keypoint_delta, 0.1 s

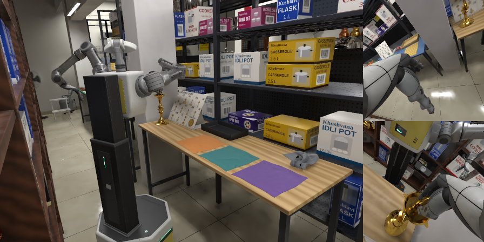R -211 306 2003, -3 100 -5, -80 -5 -60, 18, tips 16 33 134, 26 67 135, 6 68 135, -11 47 60. L -910 327 1900, 0 100 0, -55 0 -83, 104, tips 9 10 133, 25 -112 135, 7 -113 135, -11 -113 131. Base. Camera 597, -2 28 96, 100 6 0

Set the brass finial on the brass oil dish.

R500501499488499493511501510t493519494i499490497m500491496r500499500 L500501500 B500500500
